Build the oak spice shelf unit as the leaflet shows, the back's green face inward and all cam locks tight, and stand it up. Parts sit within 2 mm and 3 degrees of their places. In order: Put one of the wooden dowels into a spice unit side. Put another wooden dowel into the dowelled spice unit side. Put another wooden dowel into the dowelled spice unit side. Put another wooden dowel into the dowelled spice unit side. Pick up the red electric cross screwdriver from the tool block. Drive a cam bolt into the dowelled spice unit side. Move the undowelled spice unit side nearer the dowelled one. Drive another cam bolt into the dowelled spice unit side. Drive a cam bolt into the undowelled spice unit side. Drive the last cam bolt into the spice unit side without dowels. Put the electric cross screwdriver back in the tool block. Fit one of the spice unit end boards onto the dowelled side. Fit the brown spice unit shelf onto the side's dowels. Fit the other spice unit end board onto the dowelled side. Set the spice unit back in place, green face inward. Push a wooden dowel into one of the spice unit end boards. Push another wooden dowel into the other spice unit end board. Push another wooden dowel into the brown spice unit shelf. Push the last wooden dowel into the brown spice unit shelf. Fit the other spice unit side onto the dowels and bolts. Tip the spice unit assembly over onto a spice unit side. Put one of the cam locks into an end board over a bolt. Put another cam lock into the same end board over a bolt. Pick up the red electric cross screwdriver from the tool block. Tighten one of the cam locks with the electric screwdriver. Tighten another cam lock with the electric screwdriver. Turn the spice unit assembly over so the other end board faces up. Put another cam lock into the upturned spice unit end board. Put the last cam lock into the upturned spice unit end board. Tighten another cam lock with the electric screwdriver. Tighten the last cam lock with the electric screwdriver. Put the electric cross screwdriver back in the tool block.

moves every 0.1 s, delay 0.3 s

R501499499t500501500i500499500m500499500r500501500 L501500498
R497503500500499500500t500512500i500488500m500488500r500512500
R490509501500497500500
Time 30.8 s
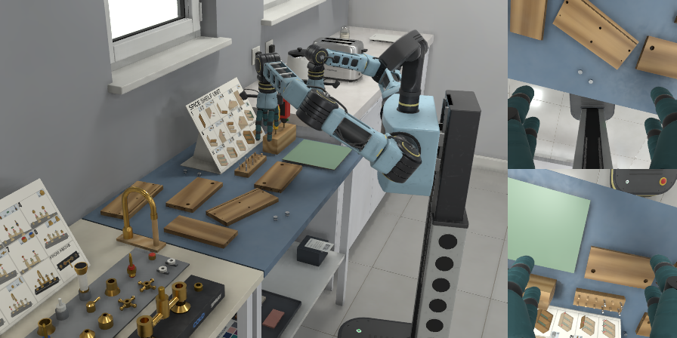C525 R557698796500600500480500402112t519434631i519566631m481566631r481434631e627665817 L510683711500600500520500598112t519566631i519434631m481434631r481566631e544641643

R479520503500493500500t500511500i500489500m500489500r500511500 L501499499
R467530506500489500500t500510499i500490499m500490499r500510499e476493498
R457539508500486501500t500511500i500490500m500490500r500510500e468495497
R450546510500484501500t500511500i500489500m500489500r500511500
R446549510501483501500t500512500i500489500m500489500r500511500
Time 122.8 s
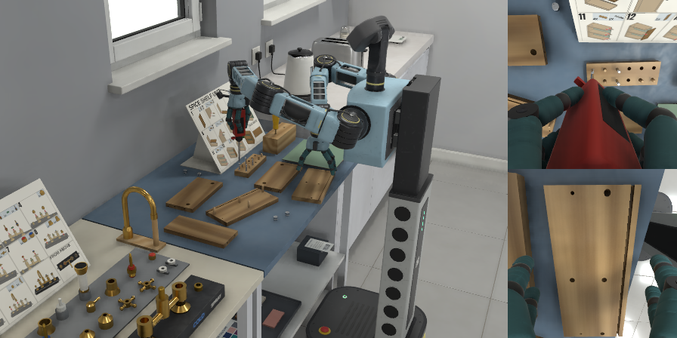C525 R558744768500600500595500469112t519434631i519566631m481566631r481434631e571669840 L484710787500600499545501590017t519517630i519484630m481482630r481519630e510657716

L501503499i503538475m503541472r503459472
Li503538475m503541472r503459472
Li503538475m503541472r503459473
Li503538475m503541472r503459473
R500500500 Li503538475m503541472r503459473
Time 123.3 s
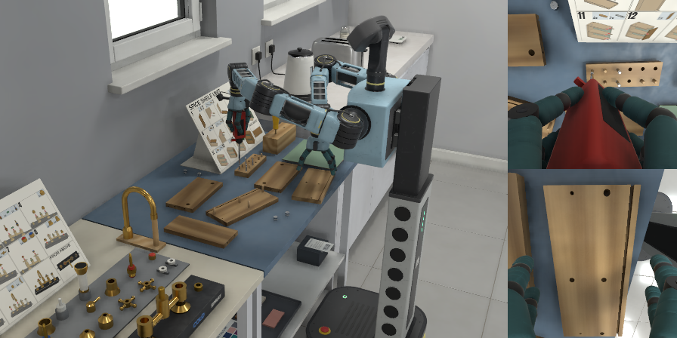C525 R559744768500600500595500469112t519434631i519566631m481566631r481434631e571669840 L484712787500600499545501590017t519517630i519484630m481482630r481519630e510658716

Li503538475m503541472r503459472
Li503538475m503541472r503459472
Li503538475m503541472r503459472
Li503538475m503541472r503459472
Li503538475m503541472r503459472
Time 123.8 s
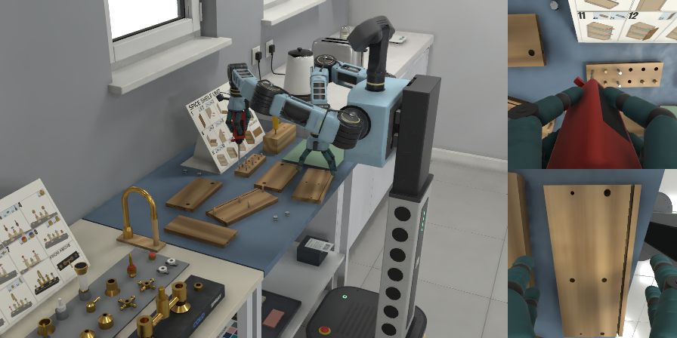C525 R558745768500600500595500469112t519434631i519566631m481566631r481434631e571669840 L484712787500600499544501590017t519517630i519484630m481482630r481519630e510658716

Li503538475m503541472r503459472
Li503538475m503541472r503459472
Li503538475m503541472r503459472
Li503538475m503541472r503459472
Li503538475m503541472r503459472
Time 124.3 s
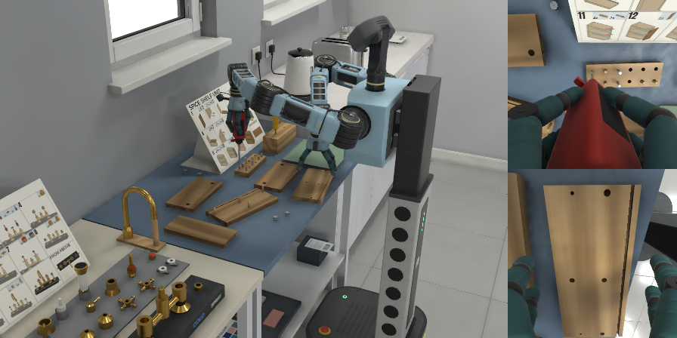C525 R558745768500600500595500469112t519434631i519566631m481566631r481434631e571669840 L484712787500600499544501590017t519517630i519484630m481482630r481519630e510658716

Li503538475m503541472r503459472
Li503538475m503541472r503459472
Li503538475m503541472r503459472
Li503538475m503541472r503459472
Li503538475m503541472r503459472
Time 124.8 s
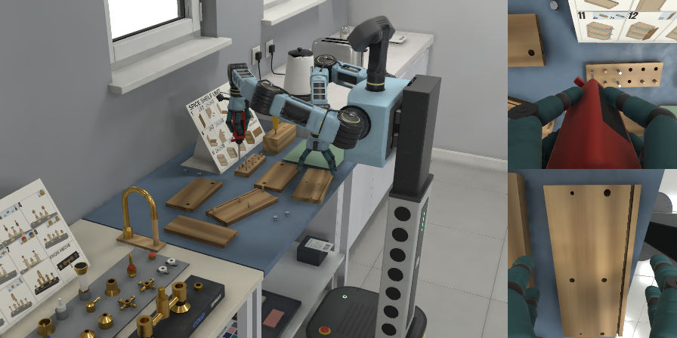C525 R558745768500600500595500469112t519434631i519566631m481566631r481434631e571669840 L484712787500600499544501590017t519517630i519484630m481482630r481519630e510658716

Li503538475m503541472r503459472
Li503538475m503541472r503459472
L501499500i503538475m503541472r503459472
L501494500i503538475m503541472r503459472
L501489500i503538475m503541472r503459472
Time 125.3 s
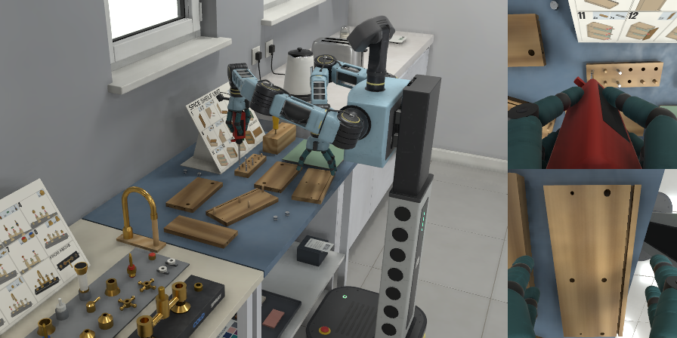C525 R558745768500600500595500469112t519434631i519566631m481566631r481434631e571669840 L484712787500600499544501590017t519517630i519484630m481482630r481519630e510658716

L502482499i503538475m503541472r503459472
L503476498i503538475m503541472r503459472
L503469497i503538475m503541472r503459472
L505467493i503538475m503541472r503459472
L510472485i503538475m503541472r503459472
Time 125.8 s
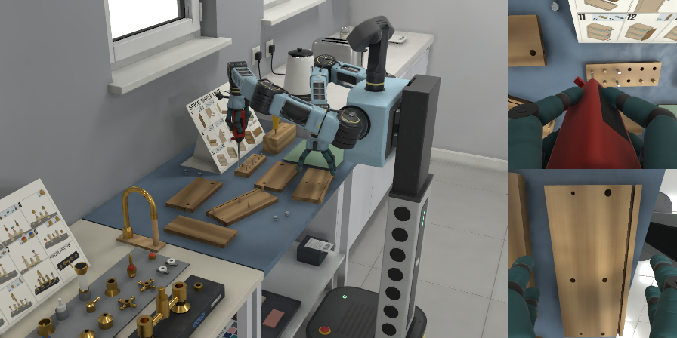C525 R558745768500600500595500469112t519434631i519566631m481566631r481434631e571669840 L484710788500600499544501590017t519517630i519484630m481482630r481519630e510657716

L517481472i503538475m503541472r503459472
L524489458i503538475m503541472r503459472e492487453
L529494447i503538475m503541472r503459472e493489441
L533496441i503538475m503541472r503459472
L536498438500499499500i503538475m503541472r503459472
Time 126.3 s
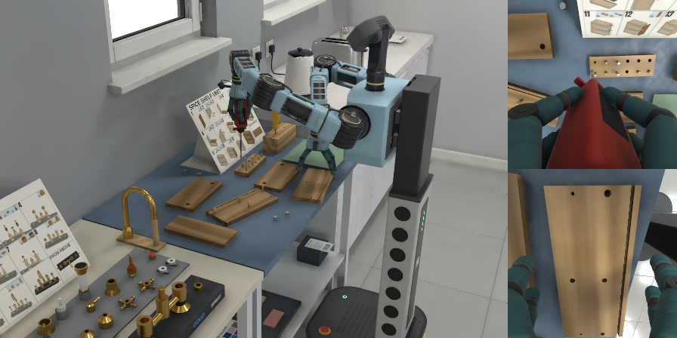C525 R558745768500600500595500469112t519434631i519566631m481566631r481434631e571669840 L487699783500600499545501590017t519517630i519484630m481482630r481519630e511652711

L536498438t499476488i503538475m503541472r503459472
L536498438500500499500i503538475m503541472r503459472
L535498440i503538475m503541472r503459472
L533499445i503538475m503541472r503459472
L528500454i503538475m503541472r503459472e514508457
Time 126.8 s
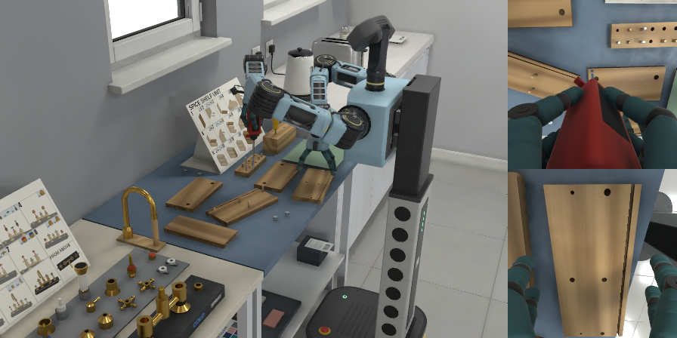C525 R558745768500600500595500469112t519434631i519566631m481566631r481434631e571669840 L500698760499600500544500590017t519517630i519484630m481482630r481519630e509649684

L521503466i503538475m503541472r503459472e512507469
L513508480i503538475m503541472r503459472e507506481
L508512490i503538475m503541472r503459472
L504515497i503538475m503541472r503459472
L502514499i503538475m503541472r503459472
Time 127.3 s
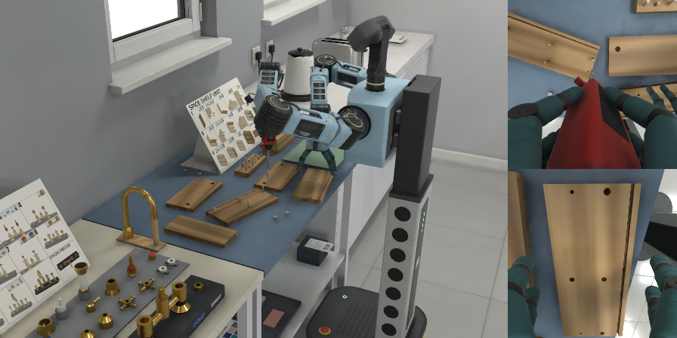C525 R558745767500600500595500469112t519434631i519566631m481566631r481434631e571669840 L513698738499600501545500590017t519517630i519484630m481482630r481519630e515653662

Li503538475m503541472r503459472
Li503538475m503541472r503459472
Li503538475m503541472r503459472
Li503538475m503541472r503459472
Li503538475m503541472r503459472
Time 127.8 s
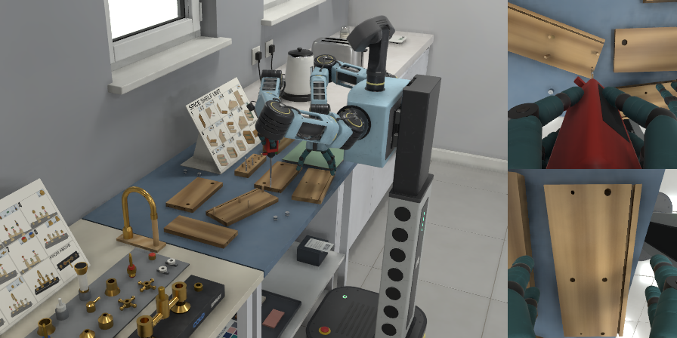C525 R558745768500600500595500469112t519434631i519566631m481566631r481434631e571669840 L514704735500600500545500590017t519517630i519484630m481482630r481519630e515655659

Li503538475m503541472r503459472
Li503538475m503541472r503459472
L502499501i503538475m503541472r503459472
L502499502i503538475m503541472r503459472
Li503538475m503541472r503459472
Li503538475m503541472r503459472
Li503538475m503541472r503459472
Li503538475m503541472r503459472
Li503538475m503541472r503459472
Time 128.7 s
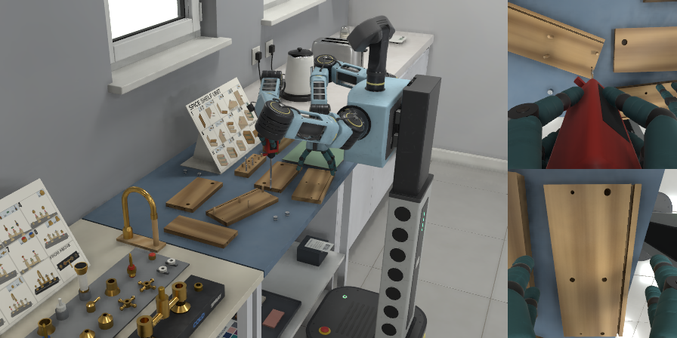C525 R558745768500600500595500469112t519434631i519566631m481566631r481434631e571669840 L514704736500600500544500590017t519517630i519484630m481482630r481519630e515655660

Li503538475m503541472r503459472
L502503500i503538475m503541472r503459472
L502509499i503538475m503541472r503459472
L502514498501500500500i503538475m503541472r503459472
L502515498i503538475m503541472r503459472
L502513499i503538475m503541472r503459472
L501510500i503538475m503541472r503459472
L501507500i503538475m503541472r503459472
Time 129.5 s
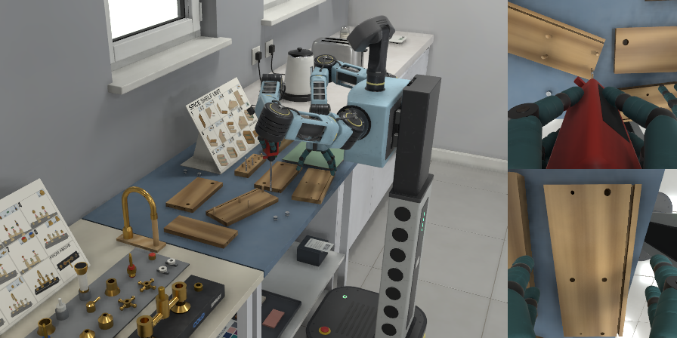C525 R558745768500600500595500469112t519434631i519566631m481566631r481434631e571669840 L514708735500600500544499590017t519517630i519484630m481482630r481519630e515656659

L501506500i503538475m503541472r503459472
Li503538475m503541472r503459472
L502501500i503538475m503541472r503459472
Li503538475m503541472r503459472
Li503538475m503541472r503459472
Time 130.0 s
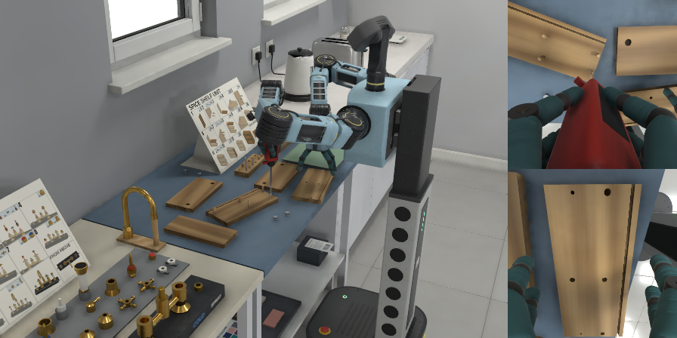C525 R558745768500600500595500469112t519434631i519566631m481566631r481434631e571669840 L514712735500600501544499590017t519517630i519484630m481482630r481519630e515658658

Li503538475m503541472r503459472
Li503538475m503541472r503459472
L501501500i503538475m503541472r503459472
L501502500i503538475m503541472r503459472
L501504500i503538475m503541472r503459472
Li503538475m503541472r503459472
L501505500i503538475m503541472r503459472
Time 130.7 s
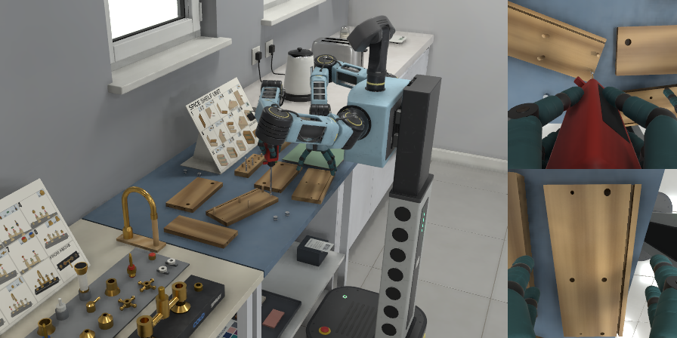C525 R558745768500600500595500469112t519434631i519566631m481566631r481434631e571669840 L514712735500600501544499590017t519517630i519484630m481482630r481519630e515659658

Li503538475m503541472r503459472
L501506500t498477489i503538475m503541472r503459472
Li503538475m503540472r503459472
L501506500i503538475m503540472r503459472
L501507500i503538475m503540472r503459472
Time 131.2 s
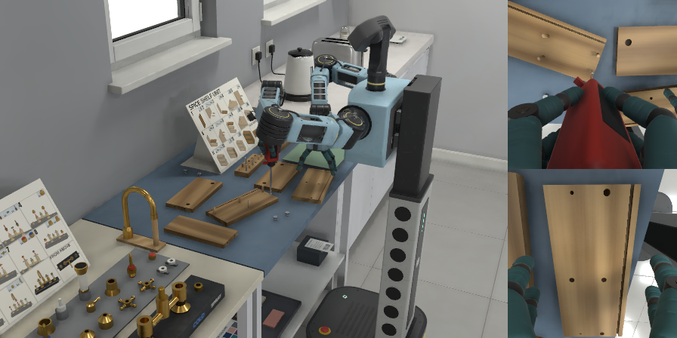C525 R559745768500600500595500469112t519434631i519566631m481566631r481434631e571669840 L514712735500600501544499590017t519517630i519484630m481482630r481519630e515659658

Li503538475m503540472r503459472
L501507500i503538475m503540473r503459472
L501507500i503538475m503540473r503459472
L501508500t500475486i500538474m500540474r500459474
hold
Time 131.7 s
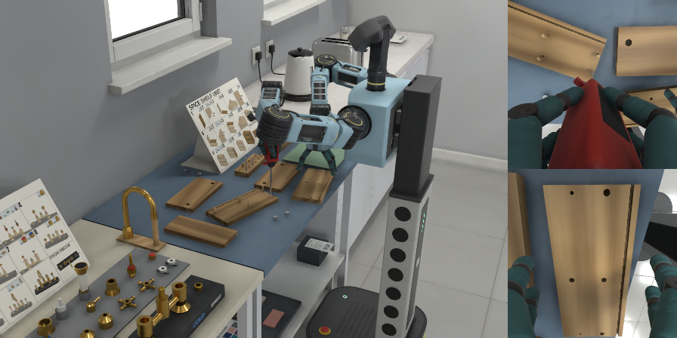C525 R559745768500600500595500469112t519434631i519566631m481566631r481434631e571669840 L514713735500600501544499590017t519517630i519484630m481482630r481519630e515659658

L501508500
L500509500
hold
L501509500
L501509500
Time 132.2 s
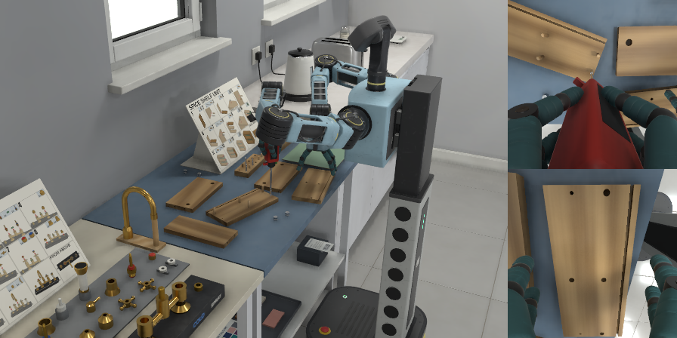C525 R559745768500600500595500469112t519434631i519566631m481566631r481434631e571669840 L514713735500600501544499590016t520516629i519484630m481482630r481519630e515659658

L501509500500501500500
L501510500
hold
hold
hold
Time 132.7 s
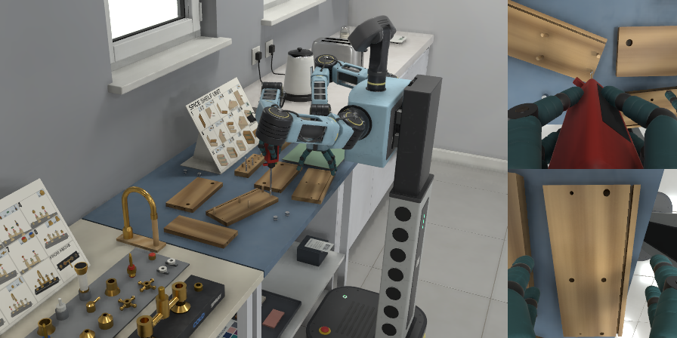C525 R559745768500600500595500469112t519434631i519566631m481566631r481434631e571669840 L514714735500600501543500590016t520516629i519484630m481482630r481519630e514659659

hold
hold
hold
hold
hold
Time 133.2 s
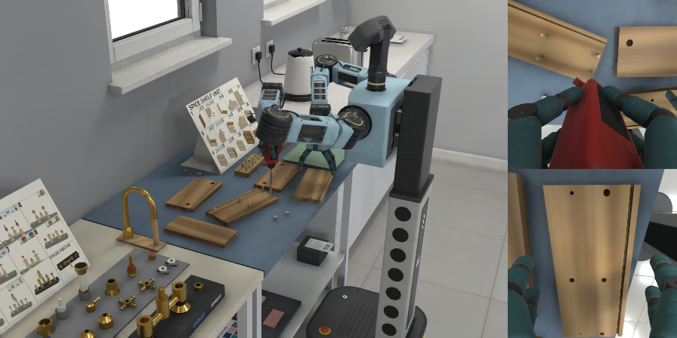C525 R559745768500600500595500469112t519434631i519566631m481566631r481434631e571669840 L514714735500600501543500590016t520516629i519484630m481483630r481519630e514659659

hold
L500501499
L500494499
L500486500
L501477501e503489501
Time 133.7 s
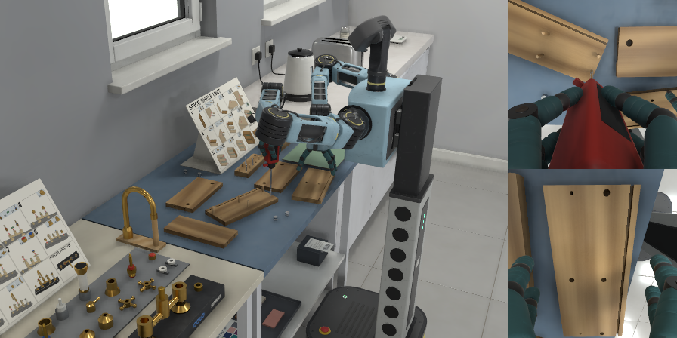C525 R559744768500600500595500469112t519434631i519566631m481566631r481434631e571669840 L515714735500600501543500590016t520516629i519484630m481483630r481519630e514659659

L500473507500499500500
L497475514500496500500
L490481528500492500500
L483487541500488500500
L477490552500484501500
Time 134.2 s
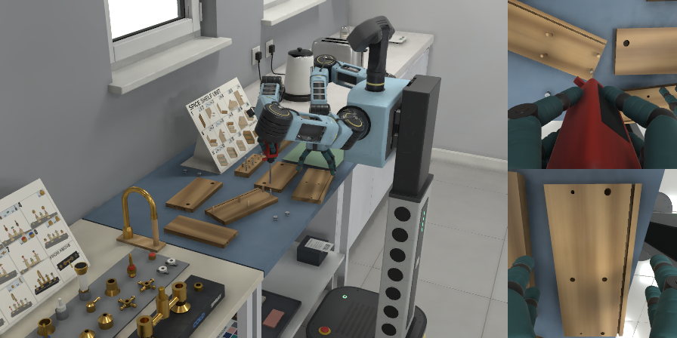C525 R558744767500600500595500469112t519434631i519566631m481566631r481434631e571669840 L514707736500600501543499590016t520516629i519484630m481482630r481519630e515657659

L474491560500482501500
L474490563501481501500
L474490564501481501500e497490565
L474491563501481501500
L475491559501482501500
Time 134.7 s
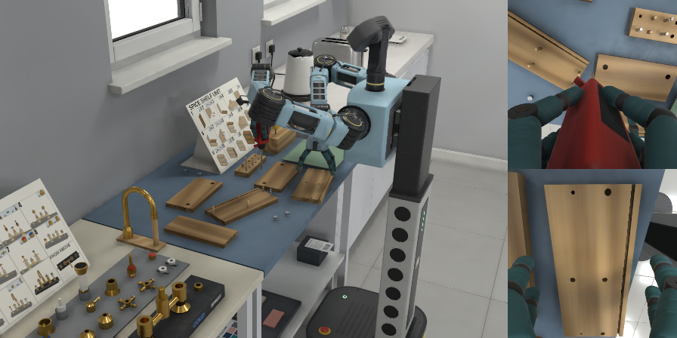C525 R558745768500600500595500469112t519434631i519566631m481566631r481434631e571669840 L505702755501600500524500597016t520516629i519484630m481482630r481519630e510651676

L479493550501484501500
L484497539501488502500
L490503524501492502500
L495510513
L498514504501498501500
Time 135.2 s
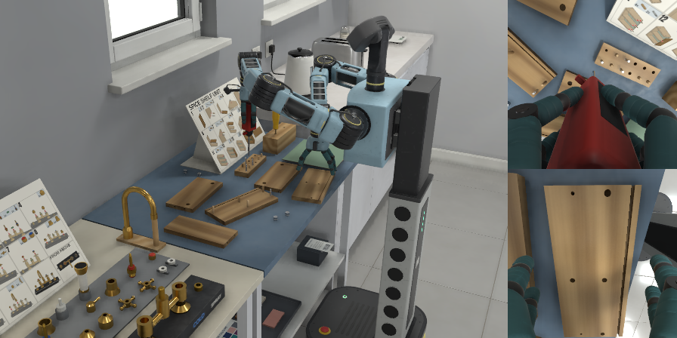C525 R558745768500600500595500469112t519434631i519566631m481566631r481434631e571669840 L494699780501600499499501600016t521515629i519484630m481484630r481519630e510649703

L500514501
L501510500
hold
hold
L501499499
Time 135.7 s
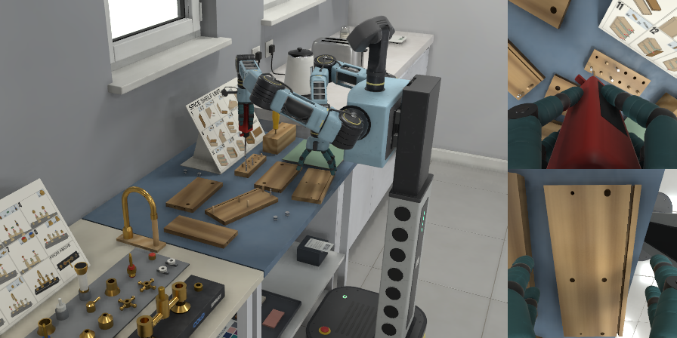C525 R558745768500600500595500469112t519434631i519566631m481566631r481434631e571669840 L491704785500600500493500600016t521515629i519484630m481484630r481519630e511651710

hold
hold
hold
hold
L501498498
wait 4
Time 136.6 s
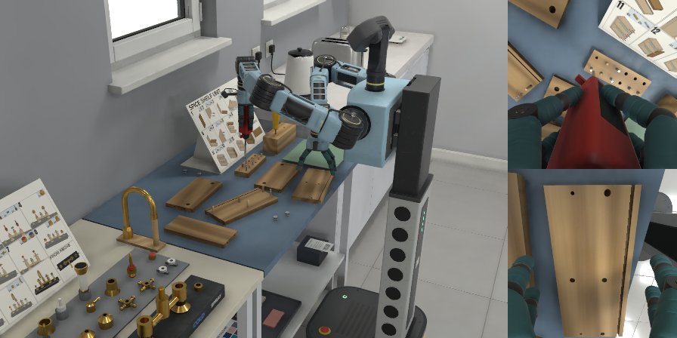C525 R558745768500600500595500469112t519434631i519566631m481566631r481434631e571669840 L491705784500600500493500600016t521515629i519484630m481484630r481519630e510652710

L503503499
L504508498
L505513497
L506513496
L505511497
L504508498
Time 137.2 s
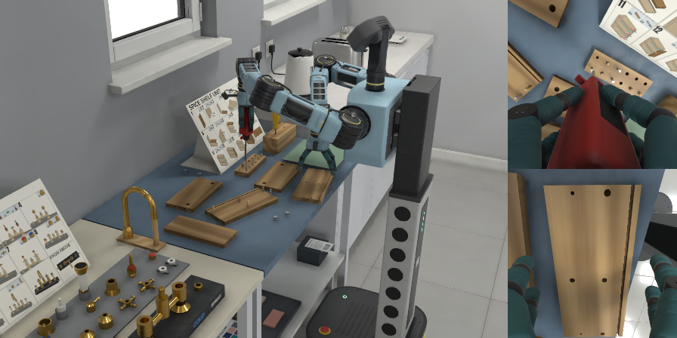C525 R558745768500600500595500469112t519434631i519566631m481566631r481434631e571669840 L492707784500600500493500600015t521515629i519484630m481484630r481519630e510652709

L502506499
L501505499
L501506499
L501506499
L501507500
